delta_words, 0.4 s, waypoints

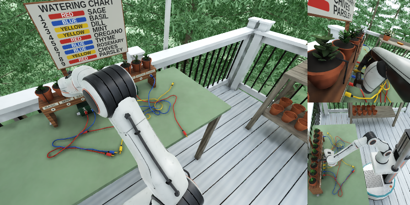R -277 593 705, -2 91 42, 84 -21 50, 0, tips 24 52 154, 26 79 156, 9 65 88, -15 62 79, -31 59 72. Base. Head -33 44. Camera 721, 0 69 72, 100 0 0

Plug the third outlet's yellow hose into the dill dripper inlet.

R right 5 down 1 near 8 tipaway 2 ccw 2 tipleft 1 open 3t500496499i499502501m500500500r500500500l500500501 B500500500
